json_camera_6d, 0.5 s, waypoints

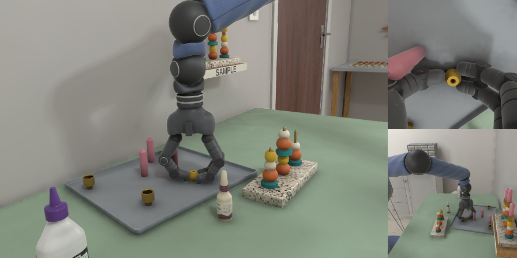R 0 119 813, 5 96 27, 99 -2 -11, 15, tips 0 -21 159, 15 15 161, -15 17 161. Base. Camera 343, -4 -96 -27
{"arm": {"position": [0.000, 0.119, 0.813], "rotation": [0.103, -0.272, 0.957, 0.994, -0.016, -0.112], "gripper": 0.015, "thumb": [0.000, -0.021, 0.159], "index": [0.015, 0.015, 0.161], "middle": [-0.015, 0.017, 0.161]}, "base": [0.000, 0.000, 0.000]}

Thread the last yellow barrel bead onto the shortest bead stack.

{"arm": {"position": [-0.001, 0.104, 0.808], "rotation": [0.103, -0.272, 0.957, 0.994, -0.016, -0.112], "gripper": 0.000, "thumb": [0.000, -0.018, 0.157], "index": [0.015, 0.014, 0.160], "middle": [-0.015, 0.015, 0.159]}, "base": [0.000, 0.000, -0.001]}
